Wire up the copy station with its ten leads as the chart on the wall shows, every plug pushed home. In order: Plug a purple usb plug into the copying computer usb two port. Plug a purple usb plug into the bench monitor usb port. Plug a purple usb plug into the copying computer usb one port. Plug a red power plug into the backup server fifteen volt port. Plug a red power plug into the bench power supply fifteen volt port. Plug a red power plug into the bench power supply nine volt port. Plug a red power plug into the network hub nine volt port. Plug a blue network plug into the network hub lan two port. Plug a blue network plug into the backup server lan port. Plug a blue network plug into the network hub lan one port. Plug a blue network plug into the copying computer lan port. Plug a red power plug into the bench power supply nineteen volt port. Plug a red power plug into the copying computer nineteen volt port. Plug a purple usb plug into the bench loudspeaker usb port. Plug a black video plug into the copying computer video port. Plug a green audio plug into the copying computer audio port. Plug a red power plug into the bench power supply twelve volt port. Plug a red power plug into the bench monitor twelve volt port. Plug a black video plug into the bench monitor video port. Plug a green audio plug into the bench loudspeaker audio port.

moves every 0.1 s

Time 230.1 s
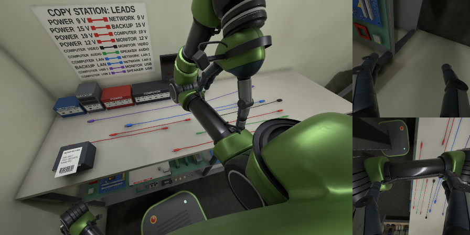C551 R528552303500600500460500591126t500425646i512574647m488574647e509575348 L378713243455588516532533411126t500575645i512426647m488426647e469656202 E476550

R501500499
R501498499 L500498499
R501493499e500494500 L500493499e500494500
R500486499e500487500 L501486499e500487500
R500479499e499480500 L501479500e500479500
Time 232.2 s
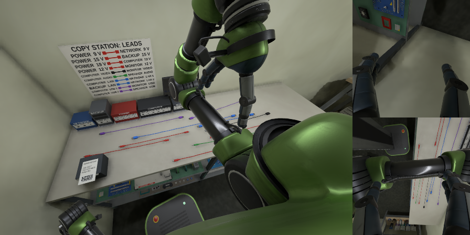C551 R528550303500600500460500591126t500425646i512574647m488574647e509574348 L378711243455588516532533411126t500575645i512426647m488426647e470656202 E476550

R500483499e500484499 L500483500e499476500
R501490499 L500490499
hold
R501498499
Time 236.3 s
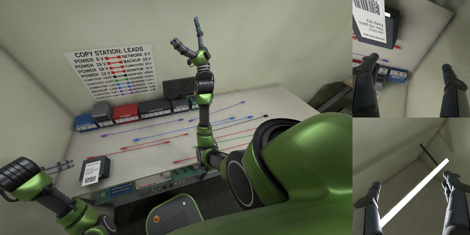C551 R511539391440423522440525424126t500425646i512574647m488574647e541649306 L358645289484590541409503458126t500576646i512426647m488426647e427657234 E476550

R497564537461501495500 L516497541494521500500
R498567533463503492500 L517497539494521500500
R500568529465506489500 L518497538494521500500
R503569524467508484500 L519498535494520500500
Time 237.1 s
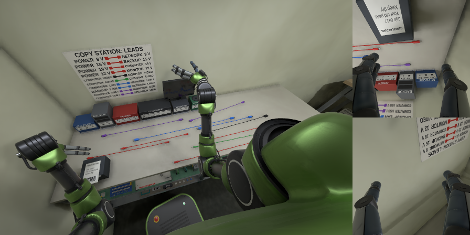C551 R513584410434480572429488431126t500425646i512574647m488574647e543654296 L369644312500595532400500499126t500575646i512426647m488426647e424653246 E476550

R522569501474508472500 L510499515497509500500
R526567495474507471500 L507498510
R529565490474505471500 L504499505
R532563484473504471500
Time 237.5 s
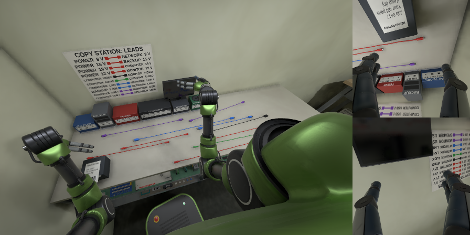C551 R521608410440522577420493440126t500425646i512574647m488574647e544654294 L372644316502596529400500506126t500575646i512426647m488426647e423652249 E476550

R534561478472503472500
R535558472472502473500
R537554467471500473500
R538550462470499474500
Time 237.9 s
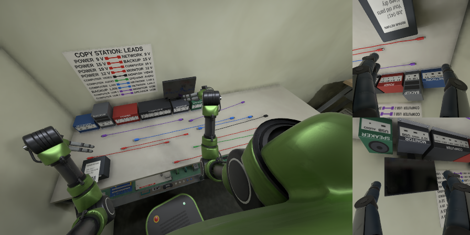C551 R532628402455561566418501443126t500425646i512574647m488574647e545655294 L372644316502596529400500506126t500575646i512426647m488426647e423652249 E476550

R538545457470497476500
R535539455471496478500
R532532456472496481500
R526524461476496485500
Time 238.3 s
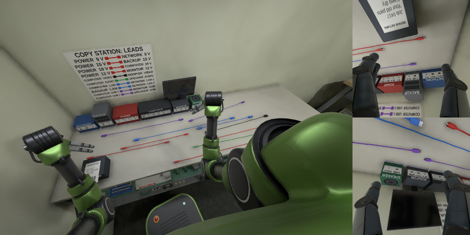C551 R543642390470585543420502440126t500425646i512574647m488574647e546655293 L372644316502596530400500506126t500575646i512426647m488426647e423652249 E476550

R521517467480497488500
R513509478487498493500
R507504488
hold
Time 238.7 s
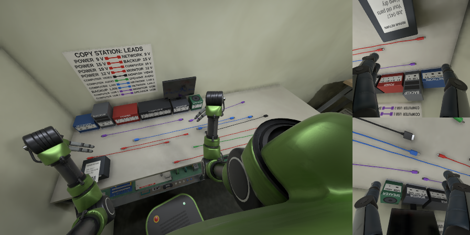C551 R550648379481595523422499438126t500425646i512574647m488574647e547655293 L372644316502596529400500506126t500575646i512426647m488426647e423652249 E476550

hold
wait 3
L500499498
R501499498
hold
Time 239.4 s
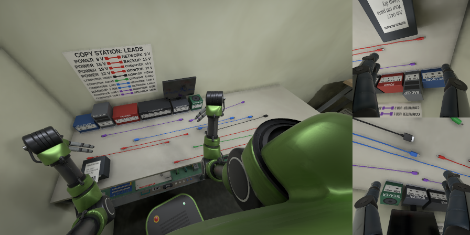C551 R550648379481596522422499438126t500425646i512574647m488574647e547655294 L372644316502596530400500506126t500575646i512426647m488426647e423652249 E476550

hold
R500499499
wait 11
R487502504499494498500t500508500i500492500m500492500
R473504509499488497500t500512500i500488500m500488500
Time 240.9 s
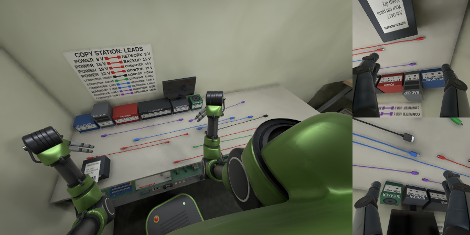C551 R549648379481596522423499437126t500426646i512572647m488572647e546655294 L372644316502596530400500506126t500575646i512426647m488426647e423652249 E476550

R454507514498481496500t500511500i500489500m500489500
R441509516498477496500t500511499i500490499m500490499 L500499499
R431511516498473495500t500511500i500489500m500489500
R425511514498471495500t500511500i500489500m500489500
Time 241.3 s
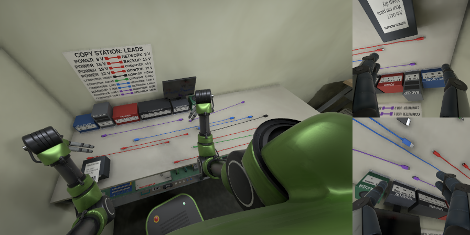C551 R533651384482597515439501420099t500441646i512557647m488557647e541653297 L372644316502596529400500506126t500575646i512426647m488426647e423652249 E476550

R422511510499471495500t500512500i500488500m500488500
R421511506499471496500t500511498i500489498m500489498
R421511501500472496500t500511494i500489494m500489494
R421511497500472496500t500512488i500488488m500488488
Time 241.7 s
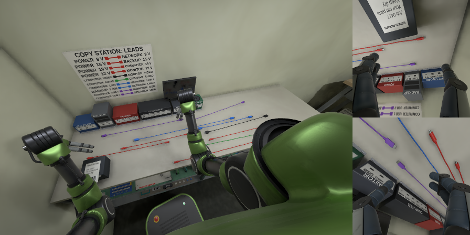C551 R507655387484598507468502405071t500455644i512543645m488543645e533651300 L372644316502596529400500506126t500575646i512426647m488426647e423652249 E476550

R421510492500472496500t500513486i500487486m500487486
R422510488500473496500t500512489i500489489m500489489
R422510484500473497500t500511494i500490494m500490494
R423510481501474497500t500510498i500490498m500490498
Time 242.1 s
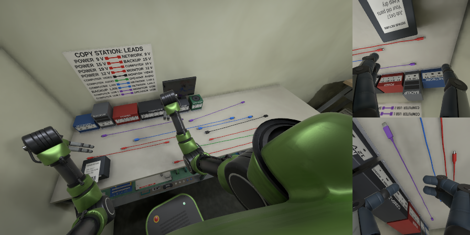C551 R482658384488599503499502400042t500470630i512529631m488529631e525649301 L372644316502596529400500506126t500575646i512426647m488426647e423652249 E476550

R424510477501474497500t500506499i500495499m500495499
R425510473501475497500t500506500i500495500m500495500
R427510469501475498500t500503498i500498499m500498499
R429509467502475498500t500509495i500493497m500493497
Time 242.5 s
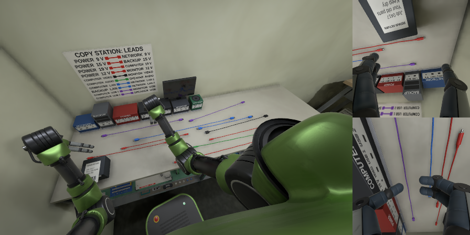C551 R457662376492600500527503404028t500478629i512522630m488522630e516646300 L372644316502596529400500506126t500575646i512426647m488426647e424652249 E476550

R436508466502477498500t500503499i500498500m500498500
R445507468502480499500t500507497i500495498m500495498
R457505472501484499500t500496503i500501502m500501502
R469504478500488500500
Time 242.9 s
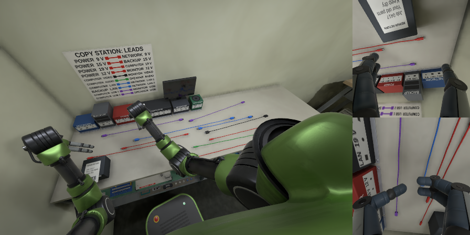C551 R440664367494600501547503412018t500483627i512518629m488518629e509645297 L372644316502596530400500506126t500575646i512426647m488426647e424652249 E476550

R481502486500493500500t500495503
hold
Ri500501500m500501500
hold
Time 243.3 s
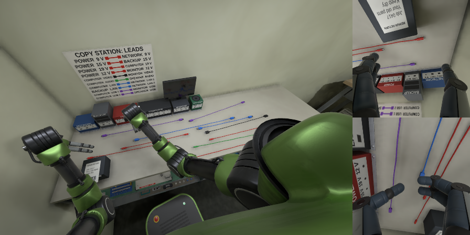C551 R433665363494600500555503416025t500479630i512520631m488520631e507644296 L372644316502596530400500506126t500575646i512426647m488426647e424652249 E476550

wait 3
R502499500
hold
hold
B500500495
B500500481
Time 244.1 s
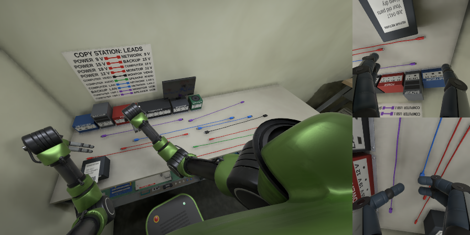C551 R433665363494600500554503416025t500479630i512520631m488520631e507644296 L372644316502596530400500506126t500575646i512426647m488426647e424652249 E476550

R502499500 B500500463
B500500451
B500500451
B500500462
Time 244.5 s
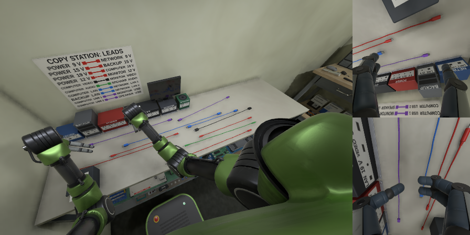C551 R433665363494600500554503416025t500479630i512520631m488520631e507644296 L372644316502596529400500506126t500575646i512426647m488426647e424652249 E476550

B500499481
B500495495
B500486501
B501474501
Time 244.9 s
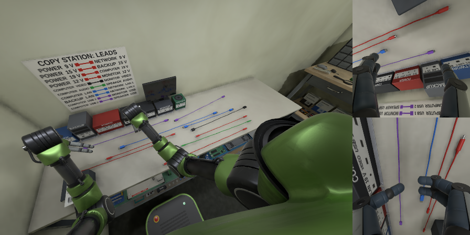C551 R434665363495600500554503416025t500479630i512520631m488520631e508644297 L372644316503595530400501506126t500575646i512426647m488426647e425652249 E476550

B502462500
B502452499
B502444500
B502438500
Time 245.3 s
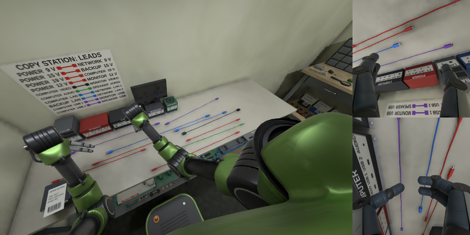C551 R434665363494600500554503416025t500479630i512520631m488520631e504644295 L372644316502596529400500506126t500575646i512426647m488426647e421652247 E476550

B502435500
B502433500
B502433500
B502434500
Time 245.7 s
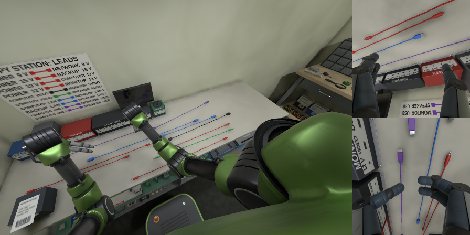C551 R433665363494600500554503416025t500479630i512520631m488520631e504644295 L372644316502596530400500506126t500575646i512426647m488426647e420652247 E476550

B502438499
B502445499
B502453500
B501463500
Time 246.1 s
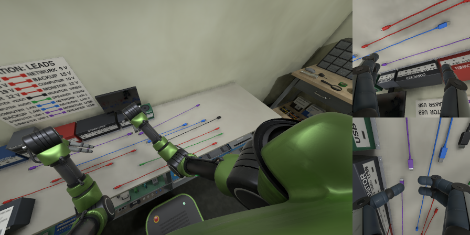C551 R433665363494600500554503416025t500479630i512520631m488520631e504644295 L371644316502596529400500506126t500575646i512426647m488426647e420652247 E476550

B501474500
B501485500
hold
hold
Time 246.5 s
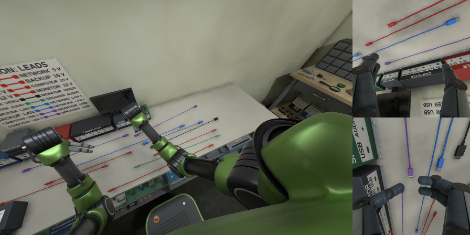C551 R433665363494600500554503416025t500479630i512520631m488520631e506644296 L371644316502596529400500506126t500575646i512426647m488426647e422652248 E476550

hold
hold
hold
hold
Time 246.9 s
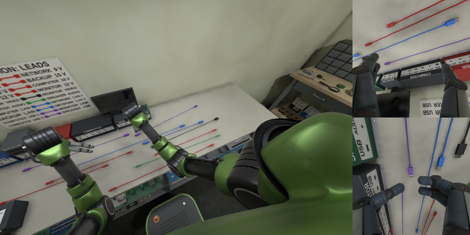C551 R433665363494600500554503416025t500479630i512520631m488520631e507644296 L372644316502596530400500506126t500575646i512426647m488426647e424652249 E476550

hold
hold
hold
hold
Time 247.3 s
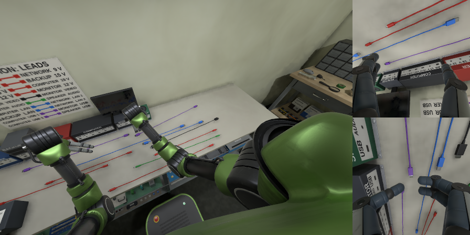C551 R433665363494600500554503416025t500479630i512520631m488520631e507644296 L372644316502596530400500506126t500575646i512426647m488426647e424652249 E476550

hold
hold
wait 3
R500510500 Lt500493500i500508500m500508500
R498521501 Lt500488500i500512500m500512500
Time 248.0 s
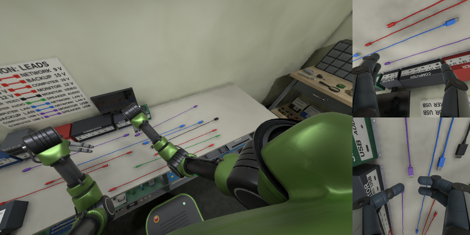C551 R433667363494600500554503416025t500479630i512520631m488520631e507644296 L372644316502596530400500506125t500572646i512430647m488430647e424652249 E476550

R497535501500501501500 Li500512500m500512500
R497543502501501501500 Lt500490499i500511499m500511499
R499545501 Lt500490500i500511500m500511500
R500543500 Lt500489500i500511500m500511500
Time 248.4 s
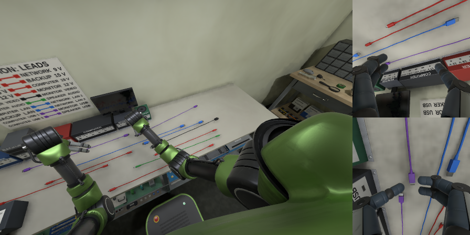C551 R432680364494600500554504416025t500479630i512520631m488520631e509646294 L372644316502596530400500506096t500558646i512445647m488445647e424652249 E476550

R501534499 Lt500488500i500512500m500512500
R501525499 Lt500489500i500512497m500512497
R501516499 Lt500489495i500512493m500512493
R501509499 Lt500489490i500513487m500513487
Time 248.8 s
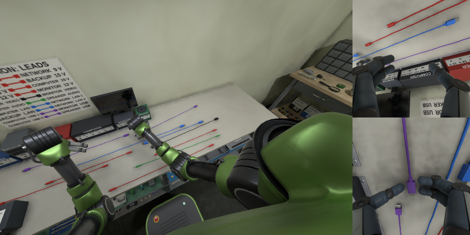C551 R432688364494600501554504416025t500479630i512520631m488520631e510647293 L372644316502596530400500506067t500544644i512460642m488460642e424652249 E476550

Lt500487485i500512487m500512487
Lt500488487i500511490m500511490
Lt500489492i500510495m500510495
Lt500489497i500509498m500509498
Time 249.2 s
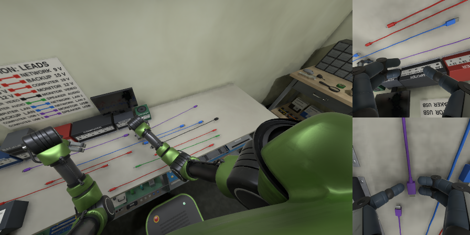C551 R432689364494600501554504416025t500479629i512520630m488520631e510647293 L372644316502596530400500506040t500530630i512473631m488473631e424652249 E476550

Lt500494500i500505500m500505500
Lt500495500i500505500m500505500
Lt500498499i500502500m500502500
Ri500500501 Lt500490495i500507497m500507497
Lt500497498i500502499m500502499
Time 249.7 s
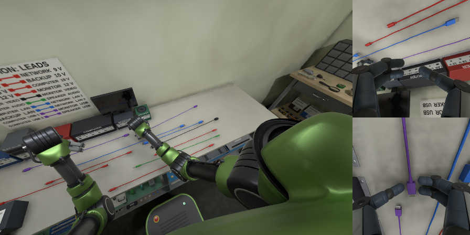C551 R432689364494600501554504416025t500479629i512520630m488520631e510647293 L372644316502596530400500506023t500520627i512481629m488481629e424652249 E476550

L502499500t500492497i500506498m500506498
Ri500501501 Lt500503503i500498502m500498502
hold
hold
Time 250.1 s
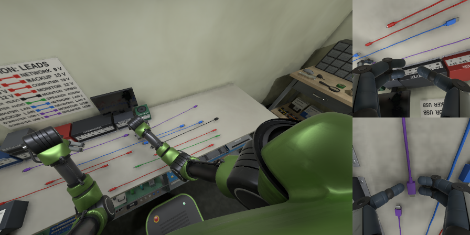C551 R432689364494600501554504416025t500479629i512520630m488520631e510647293 L372644316502596530400500506023t500521629i512481631m488481631e424652249 E476550

Rt500504500i500496501m500496500
Rt500505500m500495500
Rt500505500i500495500
Rt500505500i500495500m500495500
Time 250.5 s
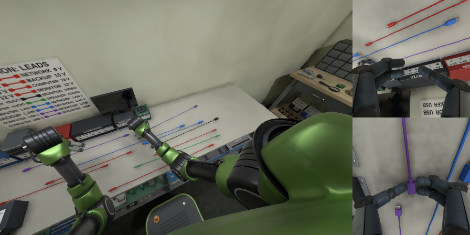C551 R432689364494600501554504416016t500483629i512516630m488516631e510647293 L372644316502596530400500506025t500522630i512480631m488480631e424652249 E476550

R502501500t500505500i500495500m500495500
Rt500505500i500495500m500495500
R502501499t500501500i500500499m500499500
Rt500502498i500498498m500498498
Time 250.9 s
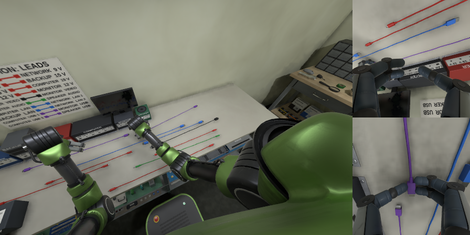C551 R432689364494600501554504416012t500485630i512514631m488514631e510647293 L372644316502595530400500506025t500522630i512480631m488480631e424652249 E476550

Rt500504497i500497498m500497498
Rt500505496i500496498m500496497
Rt500505497m500496498
Rt500505498
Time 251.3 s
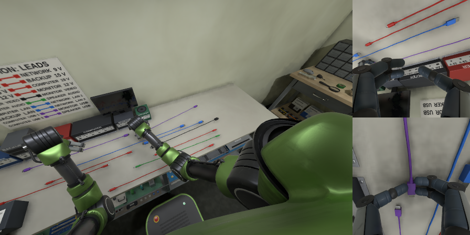C551 R432689364494600501554504416011t500486628i512514630m488514630e510647293 L372644316502596530400500506025t500522630i512480631m488480631e424652249 E476550

hold
hold
R501494500
R500486501500500501500
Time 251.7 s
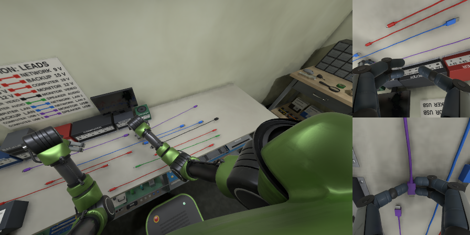C551 R432688364494600501554504416011t500486629i512514630m488514630e510647293 L372644316502596530400500506025t500522630i512480631m488480631e424652249 E476550

R496475502499500504500
R492466504498500507500
R485458508497501512500
R477453513498502515500
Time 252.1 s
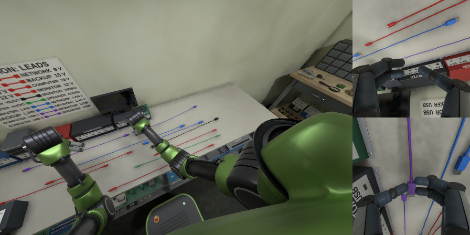C551 R429680365487599499553506415011t500486629i512514630m488514630e509646295 L372644316502596530400500506025t500522630i512480631m488480631e424652249 E476550

R466454519501503514500 L501499499
R458460523506505510500
R451469523512507504500
R448478521516507499500
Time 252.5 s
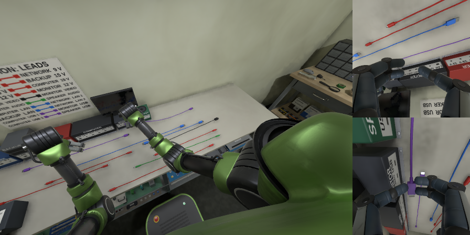C551 R414666373476597507547518413011t500486629i512514630m488514630e502639300 L372644316502596529400500506025t500522630i512480631m488480631e424652249 E476550

R453489517517506495500
R463499514516505493500
R476506510512504493500
R487510506509502494500
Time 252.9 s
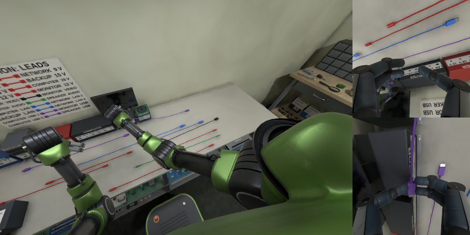C551 R404665378483596522544527414011t500486629i512514630m488514630e491631301 L372644316502596530400500506025t500522630i512480631m488480631e424652249 E476550

R494509504
R498509502
R499508502
R500508502
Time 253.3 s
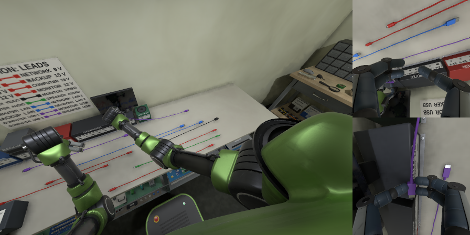C551 R401668379486595526544530415011t500486628i512514630m488514630e489629302 L372644316502595530400500506025t500522630i512480631m488480631e424652249 E476550

R500510502
R500512503
R500511502
hold
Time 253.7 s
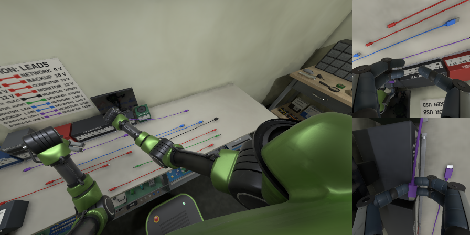C551 R401669381485595527544530415009t500488627i512514629m488514630e488628303 L372644316502595530400500506025t500522630i512480631m488480631e423652249 E476550

hold
hold
hold
R506498496499503500500t500505498i500495498m500494498
R512489492498506501500t500506498i500494498m500493498
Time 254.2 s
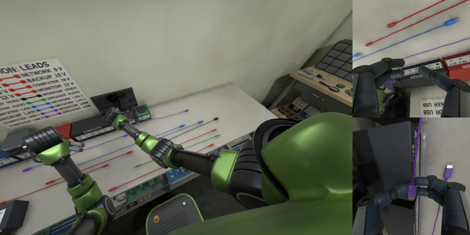C551 R401669380486595527543530415010t500487627i512513629m488514630e488628302 L372644316502596530400500506025t500522630i512480631m488480631e423652249 E476550

R522487487496514501500m500493497
R532486484495521503500t500507497
R545492487493529503500i500494497
R555497495493534504500
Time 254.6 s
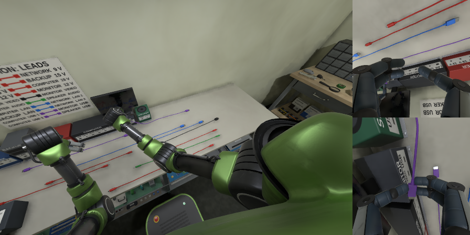C551 R412665376488596524521526406009t500488627i512513630m488514630e492633299 L372644316502595530400500506025t500522630i512480631m488480631e424652249 E476550

R563501506492537504500
R568503513492538505500
R572502517492539505500
R574502518492539505500
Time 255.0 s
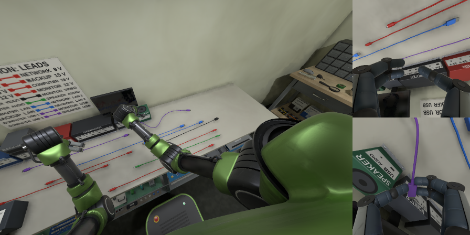C551 R433666379491598520479517404009t500488627i512513630m488514630e499638299 L372644316502596530400500506025t500522630i512480631m488480631e424652249 E476550

R576501517493539505500
R576501515493539505500
R576500513494539505500
R575500511494539504500
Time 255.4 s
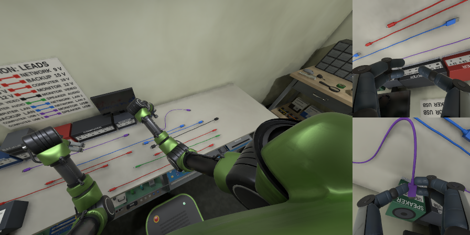C551 R457667384493598516440508421009t500488627i512513630m488514630e506641302 L372644316502595530400500506025t500522630i512480631m488480631e424652249 E476550

R570499508495537504500
R564499505495534503500
R552499502496528503500
R541499500497522502500
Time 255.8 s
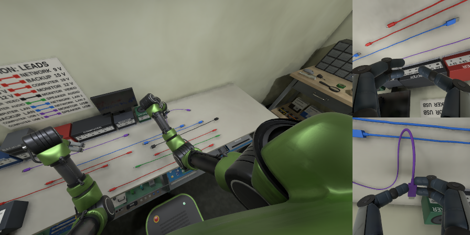C551 R476667386493599513415502447009t500488628i512513630m488514630e513643305 L372644316502596530400500506025t500522630i512480631m488480631e423652249 E476550

R525499500498514501500
R514499499
hold
hold
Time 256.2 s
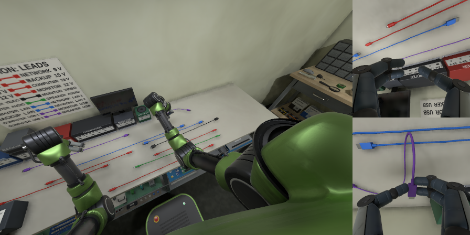C551 R481666386494599513411500455009t500488628i512513630m488514630e515643305 L372644316502596530400500506025t500522630i512480631m488480631e424652249 E476550

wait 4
R500500499
hold
hold
B500502500
B500508500
